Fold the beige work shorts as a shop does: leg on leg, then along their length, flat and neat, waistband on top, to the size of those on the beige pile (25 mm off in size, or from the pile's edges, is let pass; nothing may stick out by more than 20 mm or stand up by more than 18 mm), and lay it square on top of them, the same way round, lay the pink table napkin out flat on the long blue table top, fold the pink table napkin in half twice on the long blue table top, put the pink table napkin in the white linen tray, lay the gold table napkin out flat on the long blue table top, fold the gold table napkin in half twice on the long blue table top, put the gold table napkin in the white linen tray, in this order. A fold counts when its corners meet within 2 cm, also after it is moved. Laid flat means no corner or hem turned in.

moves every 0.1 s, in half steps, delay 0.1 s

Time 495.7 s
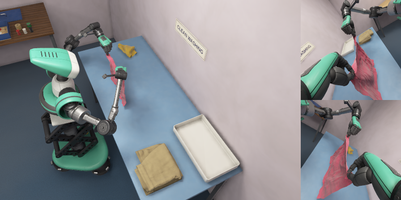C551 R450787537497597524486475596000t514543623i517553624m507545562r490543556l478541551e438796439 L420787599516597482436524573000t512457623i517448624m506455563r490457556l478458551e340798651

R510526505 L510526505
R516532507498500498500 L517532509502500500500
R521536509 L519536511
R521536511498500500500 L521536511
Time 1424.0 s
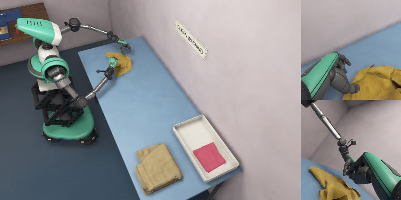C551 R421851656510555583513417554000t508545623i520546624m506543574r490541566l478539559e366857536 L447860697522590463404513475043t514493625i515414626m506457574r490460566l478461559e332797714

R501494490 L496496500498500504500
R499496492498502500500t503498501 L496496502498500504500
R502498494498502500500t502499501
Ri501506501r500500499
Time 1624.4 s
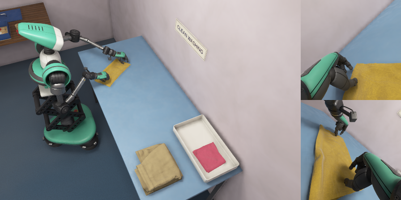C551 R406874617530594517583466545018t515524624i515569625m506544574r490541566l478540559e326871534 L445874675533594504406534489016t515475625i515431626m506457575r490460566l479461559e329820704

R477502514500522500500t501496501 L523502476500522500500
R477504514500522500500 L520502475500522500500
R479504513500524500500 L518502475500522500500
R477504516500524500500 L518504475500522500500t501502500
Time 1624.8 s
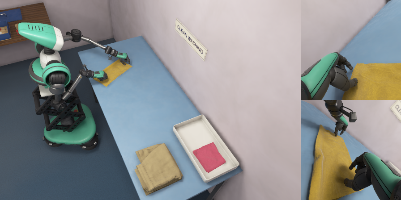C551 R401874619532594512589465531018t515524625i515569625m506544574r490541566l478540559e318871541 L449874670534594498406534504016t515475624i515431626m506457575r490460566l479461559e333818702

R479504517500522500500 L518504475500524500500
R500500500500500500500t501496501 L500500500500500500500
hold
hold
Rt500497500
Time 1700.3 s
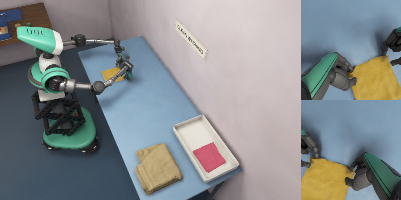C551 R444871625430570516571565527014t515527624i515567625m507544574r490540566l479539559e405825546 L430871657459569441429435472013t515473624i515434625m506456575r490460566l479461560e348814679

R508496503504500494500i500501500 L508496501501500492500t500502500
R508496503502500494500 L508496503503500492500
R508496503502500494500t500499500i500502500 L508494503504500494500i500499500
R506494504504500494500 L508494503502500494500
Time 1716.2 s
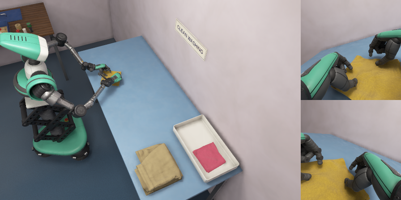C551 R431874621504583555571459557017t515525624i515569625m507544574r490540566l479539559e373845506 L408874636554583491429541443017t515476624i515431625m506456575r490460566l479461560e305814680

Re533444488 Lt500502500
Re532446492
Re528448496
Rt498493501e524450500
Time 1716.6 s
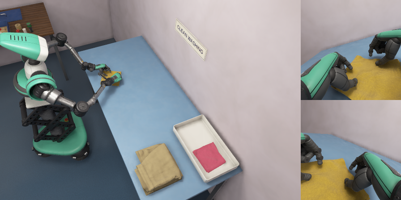C551 R431874621504583556571459557017t514524624i515569625m507544574r490540566l479539559e380834503 L408874636554583491429540443017t515476625i515431625m506456575r490460566l479461560e305814680

Re520452503
Re518456505
Re516462507
hold
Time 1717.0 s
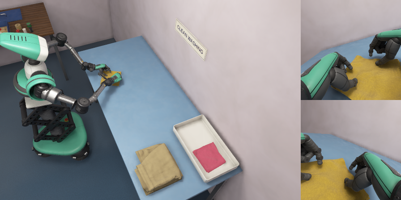C551 R431874621503583556571459557017t515525624i515569625m507544574r490540566l479539559e384824503 L408874636554583491429541443017t515476624i515431625m506456575r490460566l479461560e305814680

hold
hold
R500506498t497492501 Lt500502500
R500504494498504500500 L502502500500504500500
R499504490498508500500t497492502 L502502498500508500500
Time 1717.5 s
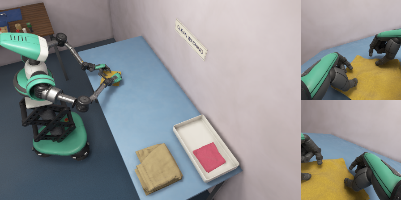C551 R431874621503583555572459557017t515525624i515569625m507544574r490540566l479539559e386821504 L408874636554583491429540443017t515476624i515431625m506456575r490460566l479461560e305814680

R497506486500512498500 L502502496500510500500
R493506482500514498500t497493501 L504502496500514500500
R493506478500516500500 L506502494500518500500t500502501
R493506478500518500500 L504502494500518500500
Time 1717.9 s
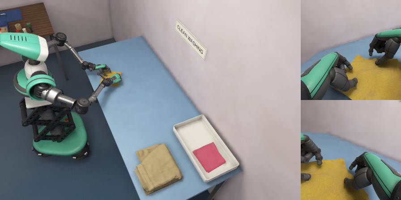C551 R430874619507583555575459552017t515525625i515569625m507544574r490540566l479539559e384824501 L408874635554583488425540447017t515475624i515431625m506456575r490460566l479461560e304813681

R491506479500520500500 L504502494500518500500
R490506477500522500500 L506502494500520500500t499503501
R491506479500520500500 L506500494500520500500
R491508479498520500500 L506500494500520500500
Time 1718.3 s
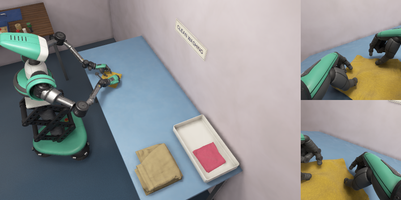C551 R428874615514583554581459542017t515524625i515569625m507544574r490540566l479539559e381829497 L408874634552584481419540457016t516474624i515431625m506456575r490460566l479461560e302812682

R489508479498520500500t496493500 L506502494500520500500
R489508479500520500500 L505502492500520500500t499504500
R489506479500520500500 L505500492500520500500
R491508479500520500500t496492500 L507500492500518500500
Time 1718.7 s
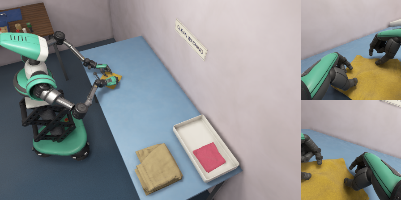C551 R426874610522583551587459529017t516525625i515569625m507544574r490540566l479539559e379832495 L409874632548584473413540471016t515475625i515431625m506456575r490460566l479461560e301811683

R491508483498518500500 L506500494500516500500
R491508485498514500500 L506502494500514500500t500503500
R493506488498510500500t495492500 L504502494500510498500
R495506490500508500500t495492500 L504502496500508498500
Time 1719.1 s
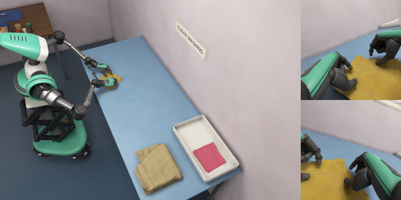C551 R424874606528583548589459518017t516525624i515569625m507544574r490540566l479539559e377834495 L410873630544584467410540482017t515476624i515431625m506456575r490460566l479461560e301810683

L502500498500504500500
Lt500502501
hold
R500506498498500500500t496493501
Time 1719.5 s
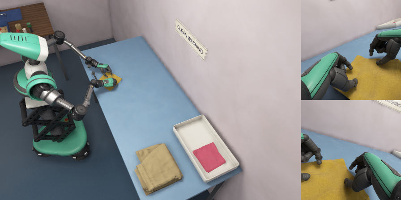C551 R424874605530583547590459515018t515524624i515569625m507544574r490540566l479539559e377835495 L410873630543584466410540485018t515477624i515431625m506456575r490460566l479461560e301810683

hold
Lt499501500
hold
R500506496500504500500t496493501 L502502498500504500500
R497504492500508500500 L504504496500508500500
R493504488498512500500 L506502494500510500500t500501500
R491506485498514500500t496493501 L506502494500514500500t500501500
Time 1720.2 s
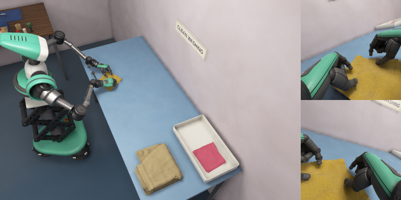C551 R423874605531583546590459513018t515524624i515569625m507544574r490540566l479539559e377835495 L411873629542584465409540487017t515476625i515431625m506456575r490460566l479461560e301810683

R487508483500518500500t497494501 L505502492500516500500
R487508483500520500500 L505500490500518500500
R487508483498520500500 L507500490500520500500
R487508483498520500500t496493501 L507500490500520500500
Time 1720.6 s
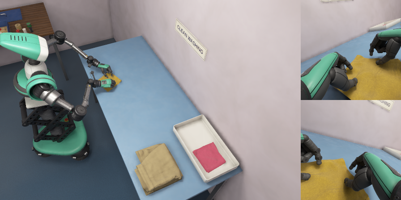C551 R421874601537583542591459502017t515525624i515569625m507544574r490540566l479539559e376838495 L411874627538584460408540498016t515475624i515431625m506456575r490460566l479461560e303810682

R485508483498520500500 L507500488500520500500
R485508483498520500500 L507500488500518500500
R485508483498520500500 L507500488500518500500
R485508485500520500500 L507500488500520500500
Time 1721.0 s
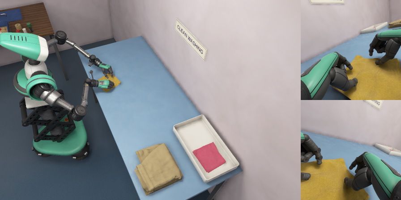C551 R418874598542583536590459489016t516526624i515569625m507544574r490540566l479539560e374841498 L413873625532584455409540511017t515476624i515431625m506456575r490460566l479461560e306809681

R485510485500520502500t495491501 L507500488500520500500
R487510485498518502500 L507500488500518500500
R487508487498518500500t494490501 L505502488500516500500
R489508489498514500500 L503502490500514500500
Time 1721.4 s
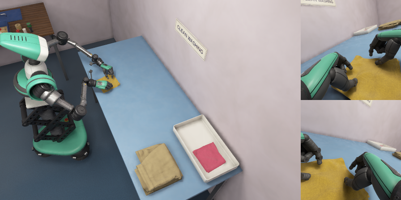C551 R416874595547583531588459477015t516527624i515569625m507544574r490540566l479539560e373844500 L414873622525584451411540524017t515476624i515431625m506456575r490460566l479461560e309809678

R491510491498510500500 L503502492500510500500
R493510492498508500500t493490500 L504502494500506500500
Rt493489500
Lt499500500
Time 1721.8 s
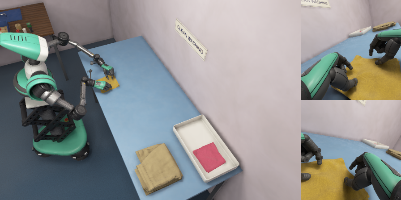C551 R414874593549583527586459469015t516526624i515569625m507544574r490540566l479539560e372845503 L414873620521584450414540530017t515476624i515431625m506456575r490460566l479461560e312809677

hold
Rt493489501
R500508498 L500500500
R500502498 L500494500
R500496498t492489501 L502488500
R500488498 L502480500t500501500
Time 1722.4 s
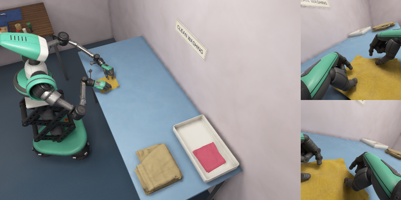C551 R414874593549583526586459469017t515525624i515569625m507544574r490540566l479539559e372846503 L414873620521584450414540531017t515475624i515431625m506456575r490460566l479461560e312809677

R500480500498498500500 L500476500t501500500
R500476500498494500500t498495500 L498474500500496498500
R502478500500490500500t503503500 L498478500500490498500
R504486504500482500500t506508499 L500484502500482500500
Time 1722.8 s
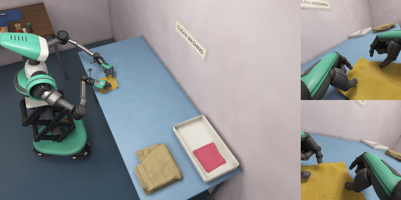C551 R414870593549583526586459471026t508515625i515569625m507544574r490540566l479539559e373845502 L414869620522584450413540530017t515476624i515431625m506456575r490460566l479461560e311806678

R508490507500476500500t506508499 L500492506500476500500
R511492509500474500500e508476471 L501496510500474500500
R513494513500476500500t501503500e508474473 L501496512498474500500
R515496517500476500500 L501494516498476500500
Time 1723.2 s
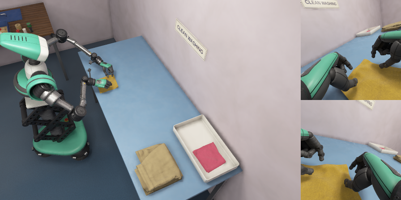C551 R415868594545583532589459482019t514523624i515569625m507544574r490540566l479539560e374841497 L414867621529584453410541518017t515476624i515431625m506456575r490460566l479461560e309803680

R517494519500474502500 L501494518500476500500
R519494521500474502500 L503496520500474500500
R522494525500474500500 L503496522500476500500
R522496527500476500500 L504496524500478500500
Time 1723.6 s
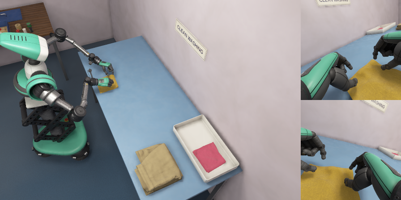C551 R418867599536584541592460501017t515525624i515569625m507544574r490540566l479539560e375837493 L415866625538583459409541499017t515476624i515431625m506456575r490460566l479461560e306802681

R522496527500478500500 L506496526500478500500
R522496527500480500500 L505496522500478498500
R522496527500480500500 L503496522502478500500
R520496527500480500500 L504496524500480500500
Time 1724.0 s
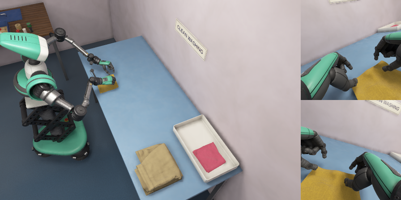C551 R423866604529584545590460516017t515525624i515569625m507544574r490540566l479539560e377834493 L417865631544583466410541484017t515476624i515431625m506456575r490460566l479461560e305802681

R522496527500480500500 L506496524500482500500e502494500
R522496529500480500500 L506498524500482500500e506496498
R522498527500482502500 L503498522500482500500e504498498
R518498523500484502500 L503498520500484500500e504500498
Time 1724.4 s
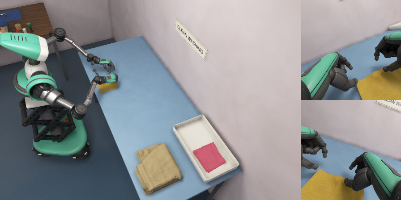C551 R427866610523584549587460528017t515525624i515569625m507544574r490540566l479539560e379832496 L418864635548583472413541473017t515476624i515431625m506456575r490460566l479461560e305802681

R513498519500486500500 L503498518500486500500
R511498513500490500500 L503498512500490500500
R509496509502494500500 L501498508500494500500
hold
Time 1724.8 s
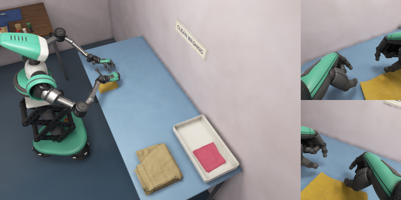C551 R430865615517584551584461538017t515525624i515569625m507544574r490540566l479539560e381830498 L419864640551583477417541463017t515476624i515431625m506456575r490460566l479461560e306802681

hold
hold
B498499500
B488494500
B475487500
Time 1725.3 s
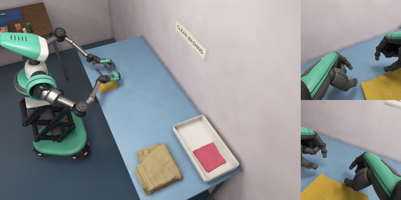C551 R431865615516584552583460539017t515525624i515569625m507544574r490540566l479539560e381830498 L418864640551583478417541462017t515476624i515431625m506456575r490460566l479461560e306802681

L495494492502498498500 B463481500
B458478499
B459479499
B469484499
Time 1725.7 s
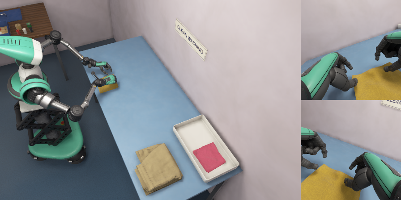C551 R421865603516584552583460539017t515525624i515569625m507544574r490540566l479539560e371830486 L409864628551583479417541461017t515476624i515431625m506456575r490460566l479461560e297802669

B484492500
hold
hold
hold
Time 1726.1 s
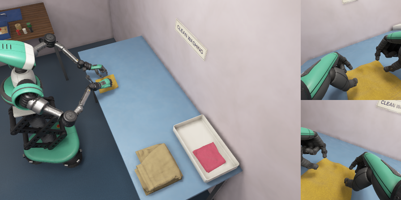C551 R415865595516584552583460538017t515525624i515569625m507544574r490540566l479539560e365830479 L403864620552583479418542461017t515476624i515431625m506456575r490460566l479461560e291802661

L498496498
hold
hold
hold
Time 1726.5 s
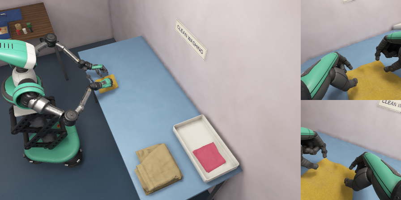C551 R416865596516584552583460538017t515525624i515569625m507544574r490540566l479539560e366830479 L404864621551583479417541461017t515476624i515431625m506456575r490460566l479461560e291802662

hold
hold
hold
R496500498 L498502498
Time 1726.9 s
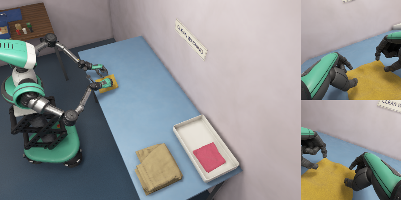C551 R416865596516584552583460538017t515525624i515569625m507544574r490540566l479539560e366830479 L404864621551583479417541461017t515476624i515431625m506456575r490460566l479461560e291802662

R494504498 L496508498
R490510497 L496512498
R488512495 L494516498
R486514493502500498500 L494520496
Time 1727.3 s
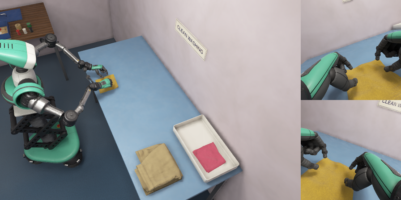C551 R414866595516584552583460539017t515525624i515569625m507544574r490540566l479539560e365830478 L403865620552583479417541461017t515476624i515431625m506456575r490460566l479461560e291803662

R488518495 L494524496
R492520497 L496524498500500502500
R498518500 L498520500
R500516500 L500514500
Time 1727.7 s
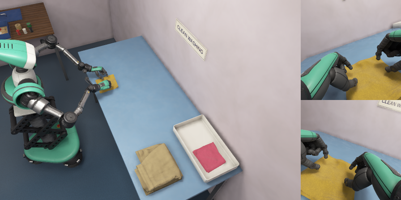C551 R412870594517584552583459538017t515525624i515569625m507544574r490540566l479539560e363833477 L402870620551583479417541461017t515476624i515431625m506456575r490460566l479461560e291806661

R500512500 L498508498
L498502500
L500500500
hold
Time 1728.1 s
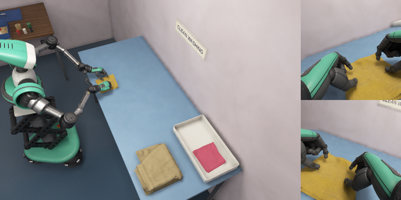C551 R412873594517584552583459538017t515525624i515569625m507544574r490540566l479539560e363834477 L402872620551583479417541461017t515476624i515431625m506456575r490460566l479461560e291808661

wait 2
R498500500 L500500500
L500502500
R498502500 L500504498
hold
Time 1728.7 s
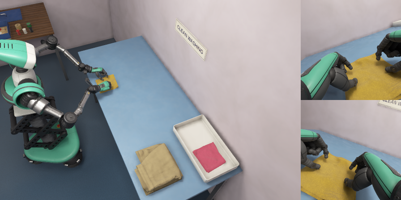C551 R412873594517584552583459538017t515525624i515569625m507544574r490540566l479539560e363834477 L402873620551583479417541461017t515476624i515431625m506456575r490460566l479461560e291808661

L500502498
R500500500 L500502498
L500504498
hold
